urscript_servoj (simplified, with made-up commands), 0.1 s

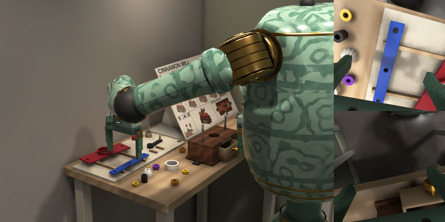R joints 47 48 -77 117 83 -100 89, 341 -199 41, 1 0 -100, -17 99 0, 109. L joints 64 27 -70 69 95 -101 -9, 542 203 76, 0 0 -100, 98 20 0, 110. Torso joints 396. Base. Camera -583 1082 697, 69 -65 -32, -69 -72 0
right: servoj([0.8258, 0.8316, -1.3469, 2.0334, 1.4401, -1.7403, 1.5460])
right: rq_move(2)
left: servoj([1.1130, 0.4787, -1.2301, 1.2097, 1.6549, -1.7711, -0.1485])
left: rq_move(0)
set_torso([0.396])
set_base([0.000, 0.000, 0.0000])

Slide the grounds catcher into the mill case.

right: servoj([0.8473, 0.8002, -1.3361, 1.9718, 1.4588, -1.7388, 1.5118])
set_base([0.000, 0.000, -0.0002])
